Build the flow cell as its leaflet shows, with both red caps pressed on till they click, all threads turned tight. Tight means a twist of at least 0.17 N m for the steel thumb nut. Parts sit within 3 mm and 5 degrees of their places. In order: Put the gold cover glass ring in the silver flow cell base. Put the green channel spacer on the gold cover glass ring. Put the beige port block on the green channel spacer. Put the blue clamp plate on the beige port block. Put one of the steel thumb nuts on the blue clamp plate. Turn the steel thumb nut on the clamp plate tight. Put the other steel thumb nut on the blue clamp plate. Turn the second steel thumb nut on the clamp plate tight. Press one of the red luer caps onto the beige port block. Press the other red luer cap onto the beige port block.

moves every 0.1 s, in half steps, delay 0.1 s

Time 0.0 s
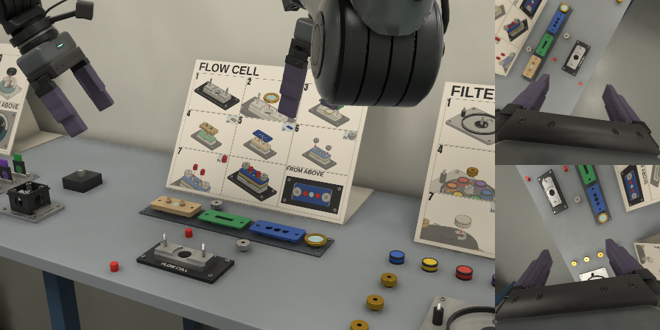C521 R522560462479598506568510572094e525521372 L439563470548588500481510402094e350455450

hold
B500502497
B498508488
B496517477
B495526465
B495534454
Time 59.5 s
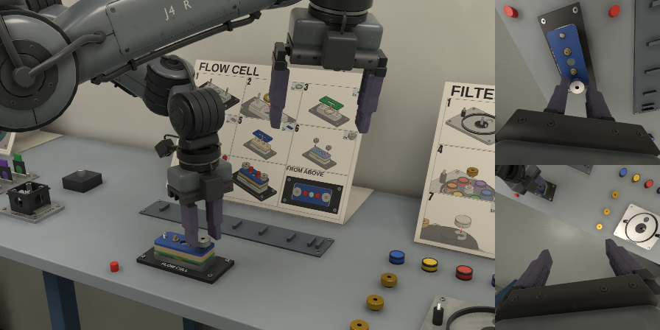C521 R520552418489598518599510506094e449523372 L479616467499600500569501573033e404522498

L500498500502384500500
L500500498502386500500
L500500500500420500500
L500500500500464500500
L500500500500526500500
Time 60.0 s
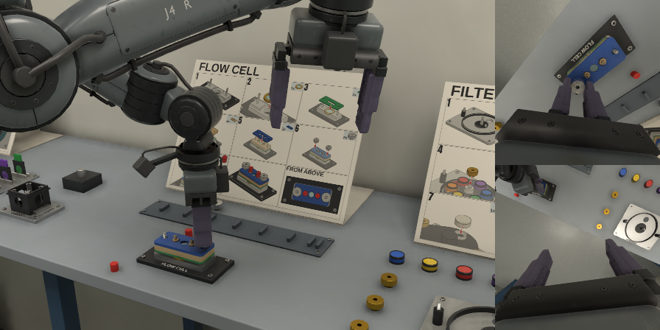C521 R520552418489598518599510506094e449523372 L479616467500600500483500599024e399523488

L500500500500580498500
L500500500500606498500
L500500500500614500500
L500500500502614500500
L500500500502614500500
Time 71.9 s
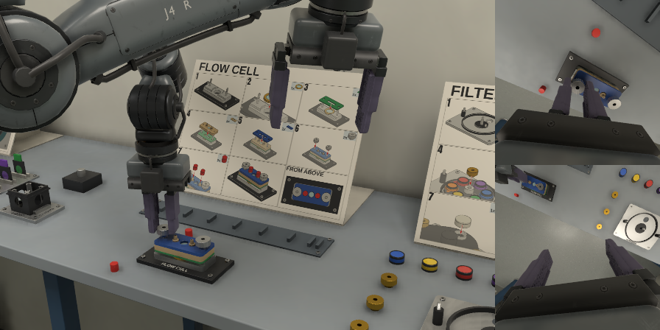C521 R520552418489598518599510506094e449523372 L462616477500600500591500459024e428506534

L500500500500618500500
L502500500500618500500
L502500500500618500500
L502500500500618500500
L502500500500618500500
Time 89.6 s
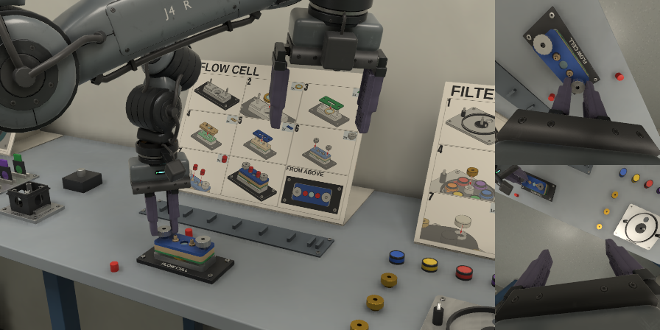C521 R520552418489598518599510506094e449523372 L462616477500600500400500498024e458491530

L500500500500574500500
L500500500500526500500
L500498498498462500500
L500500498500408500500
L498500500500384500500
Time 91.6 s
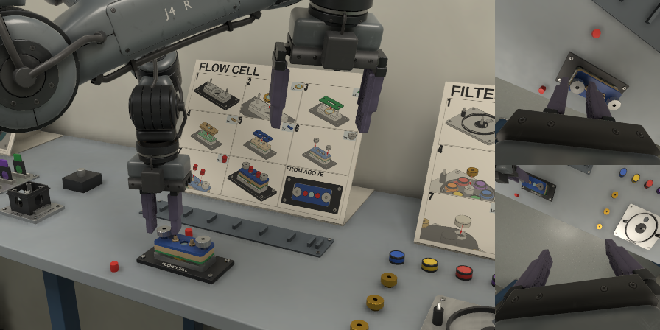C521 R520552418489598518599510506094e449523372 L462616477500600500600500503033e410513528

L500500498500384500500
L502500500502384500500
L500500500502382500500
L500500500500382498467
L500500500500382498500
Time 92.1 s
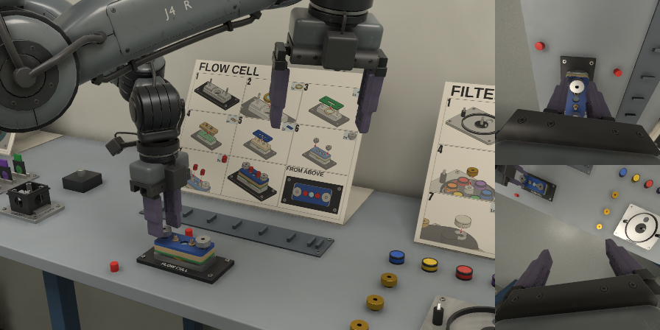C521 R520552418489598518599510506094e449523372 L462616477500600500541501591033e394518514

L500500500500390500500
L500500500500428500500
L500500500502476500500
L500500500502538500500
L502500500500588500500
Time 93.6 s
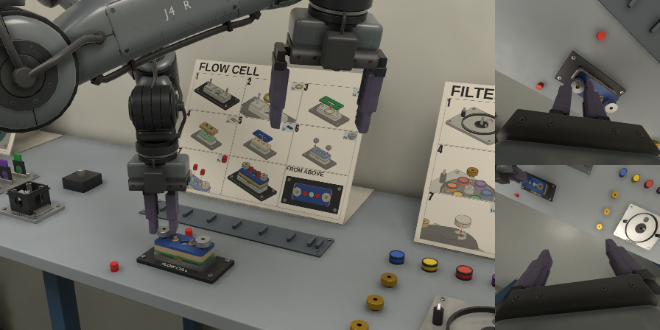C521 R520552418489598518599510506094e449523372 L462616477500600500596500471023e418510531

L502500500500614500500
L502500500500614500500
L502500500500614500500
L502500500500614500500
L502500500500614500500
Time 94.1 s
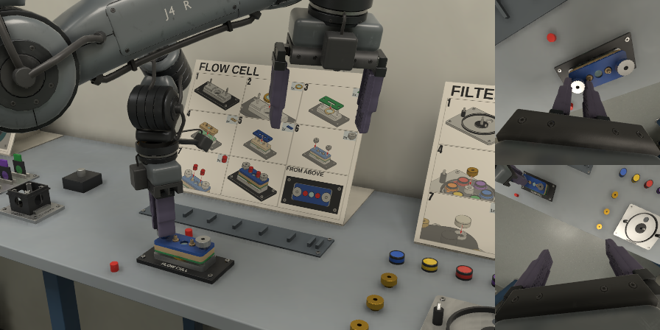C521 R520552418489598518599510506094e449523372 L462616477500600500522500402023e433504535

L502500500500612500500e560470500
L502500500500612500500
L502500500500612500500
L502500500500612500500
L502500498500612500500
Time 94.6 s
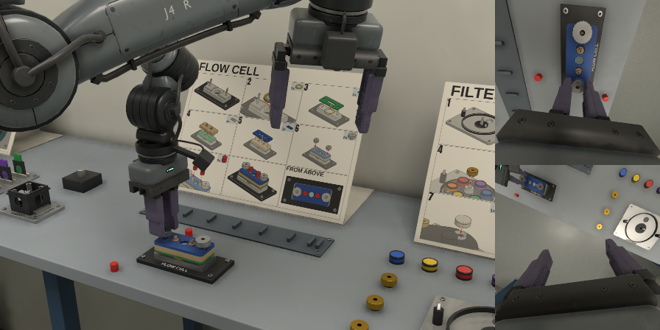C521 R520552418489598518599510506094e449523372 L462616477500600501425500434023e448496533

L500500498500612500500
L500500500498608500500
L500500500500592500500
L500500500500574500500
L500500500500552500500
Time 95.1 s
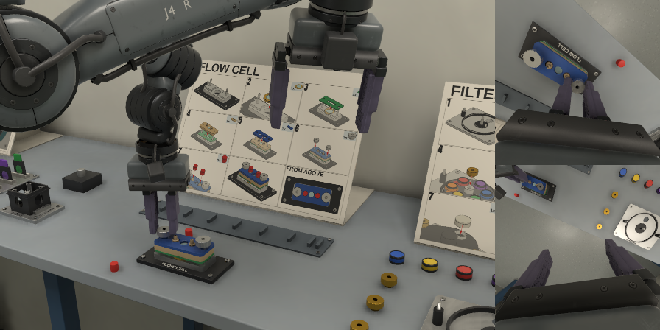C521 R520552418489598518599510506094e449523372 L462616477500600500402500522024e461489528

L500500500500536500500
L500500500500520500500
hold
hold
L500500500500514500500
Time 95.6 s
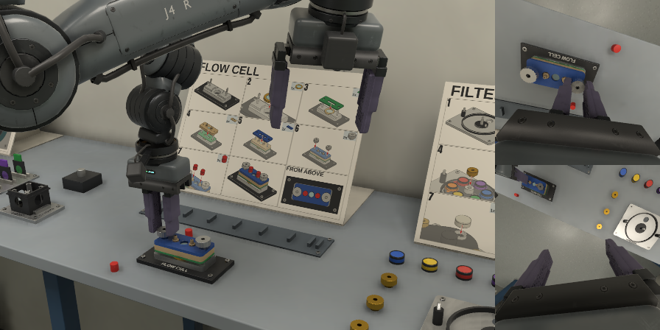C521 R520552418489598518599510506094e449523372 L462616477500600500409500542023e463488527

L500500500500524500500
L500500500500518500500
hold
hold
L500500500500502500510
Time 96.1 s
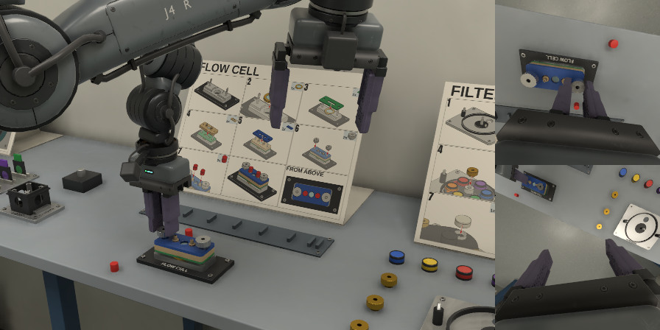C521 R520552418489598518599510506094e449523372 L462616477500600500415500553023e464487525

hold
hold
hold
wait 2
L502498504500494500500
L510492524500470500500
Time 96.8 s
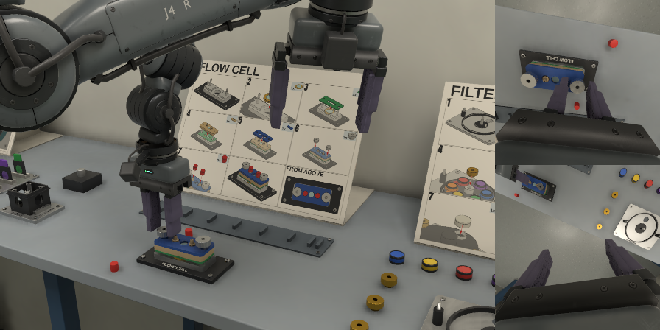C521 R520552418489598518599510506094e449523372 L462616477500600500415500553033e464487526

L518488550500442500497
L526498574500416500500
L530512580500406500500e440510556
L526522570500426500500e440518540
L518522552500454500500e460516522
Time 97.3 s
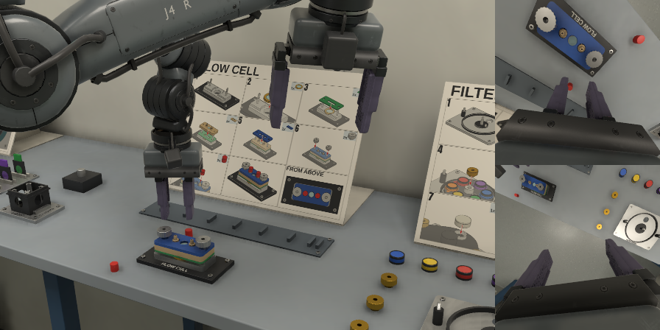C521 R520552418489598518599510506094e449523372 L468616493500600500401500490030e452488539

L510514528500478498500
L504504508
hold
hold
hold
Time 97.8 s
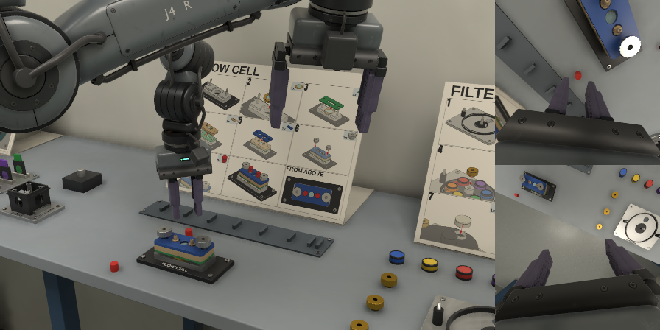C521 R520552418489598518599510506094e449523372 L470619498500600500403500475030e450489540

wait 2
L500526498
L500548498502500502469
L498548496
L502532498500500500500
L500516502
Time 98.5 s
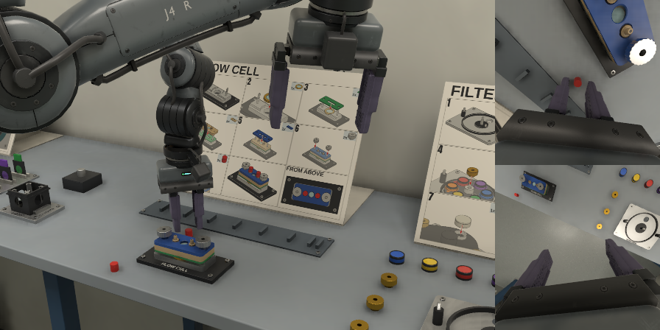C521 R520552418489598518599510506094e449523372 L470627498499600500403500476025e450494534

hold
hold
hold
hold
L498470500
L500438496500496500500
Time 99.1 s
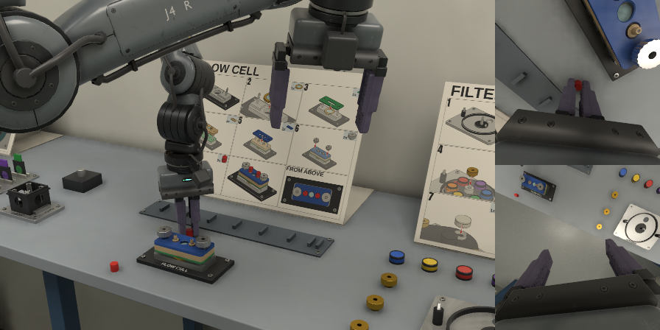C521 R520552418489598518599510506094e449523372 L470628498500600500403500476013e450493535

L506424480500480500500
L506432454500462500500
L508458430500446500500
L508486420500436500500
L510500416500432500500
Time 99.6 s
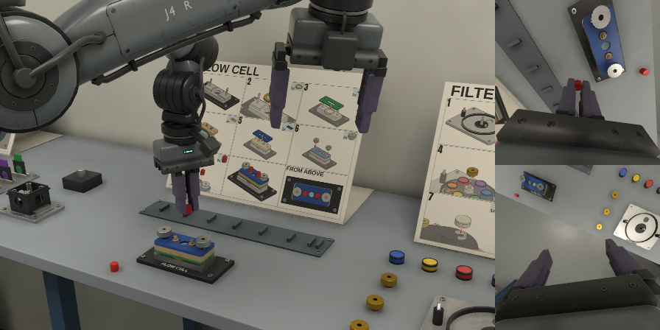C521 R520552418489598518599510506094e449523372 L471612487500600500416500446013e449492537

L510504422500436500500
L508510440500450500500
L504516460500466500500
L502512482500482500500
hold
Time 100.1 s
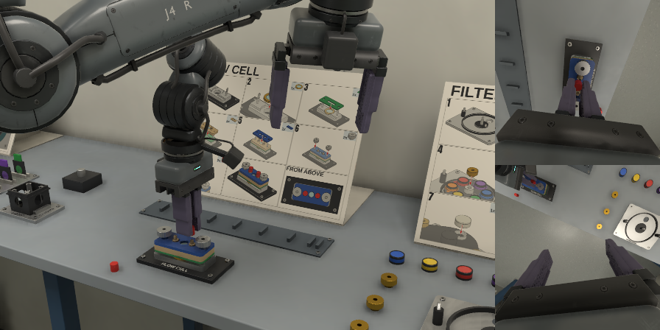C521 R520552418489598518599510506094e449523372 L473615471500600500449500414013e448500527

L502500500
hold
hold
L500506500
L500512500
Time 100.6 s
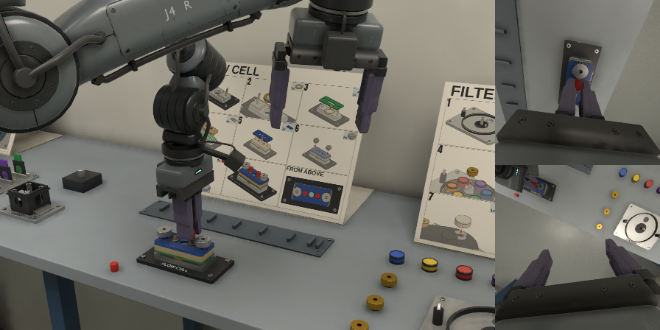C521 R520552418489598518599510506094e449523372 L473615470500600500450500413013e449501527

L500516500
L500516500
L500516500
L500518500
hold
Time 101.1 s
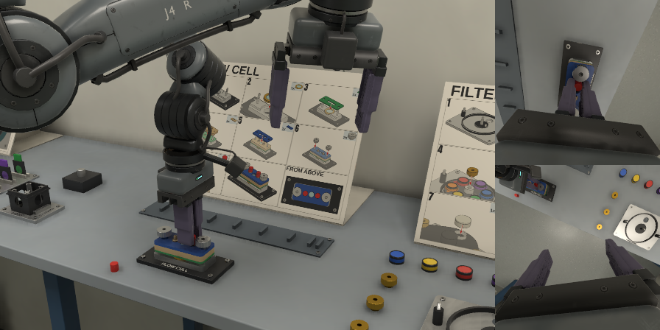C521 R520552418489598518599510506094e449523372 L473617470500600500450500414013e449501525

hold
L498518500
hold
L498516500
L498508500
L498498500
L500496500
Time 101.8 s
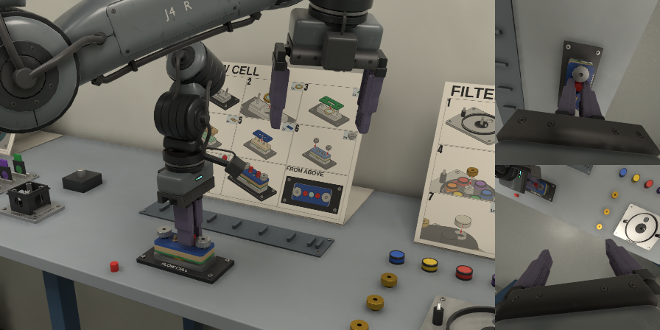C521 R520552418489598518599510506094e449523372 L473618470500600500450500413013e448501526

hold
hold
L500500500
hold
hold
hold
L500500500500500500511
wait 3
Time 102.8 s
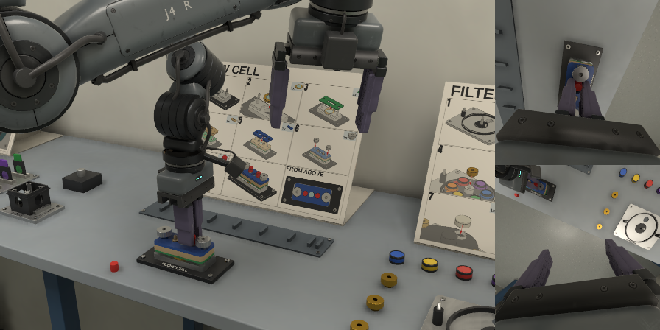C521 R520552418489598518599510506094e449523372 L473618470500600500450500413024e448501526

L498498500
L492480500
L480458500500500500507
L454462498
L426484494
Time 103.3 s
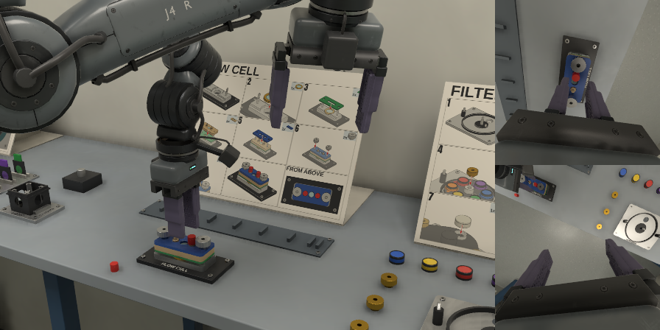C521 R520552418489598518599510506094e449523372 L468611470500600500450500413031e446499531

L408500490
L408504490
L414512492
L422522494
L448532496
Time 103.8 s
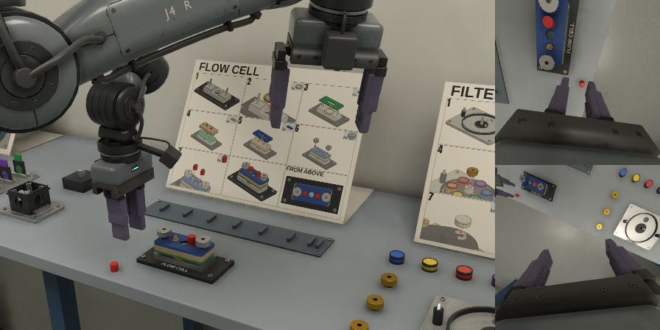C521 R520552418489598518599510506094e449523372 L444613468500600500450500413031e437502534

L478538498
L496526498
L500510500
hold
hold
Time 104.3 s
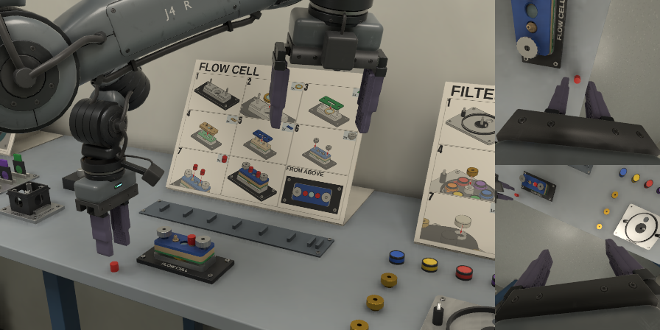C521 R520552418489598518599510506094e449523372 L442619468500600500450500413031e436504532

L500524500
L502548498500500500469
L500548496
L500532498
L500516502
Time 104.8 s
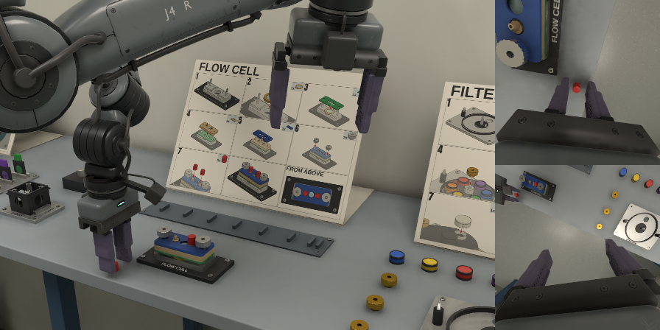C521 R520552418489598518599510506094e449523372 L442628467500600500450500413024e436507527

hold
hold
hold
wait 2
L500470500
L502438500
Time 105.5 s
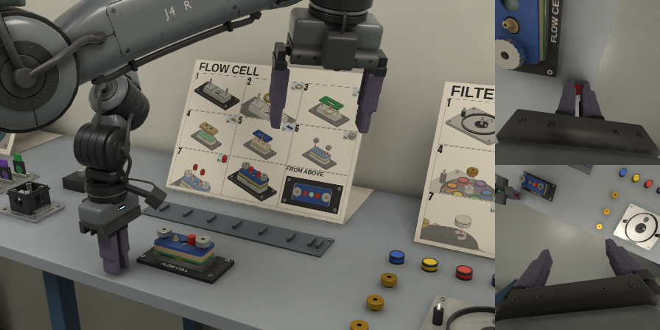C521 R520552418489598518599510506094e449523372 L442628467500600500450500413013e436507528

L514420506
L530420508
L560448514
L586482520
L594500522
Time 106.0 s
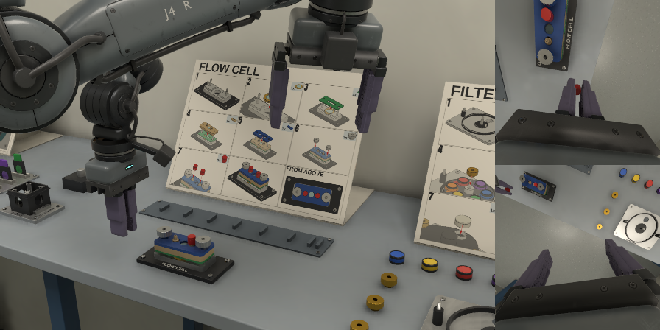C521 R520552418489598518599510506094e449523372 L451611470500600500450500413013e440500535

L586504520
L558516514
L530526506
L510520502
hold
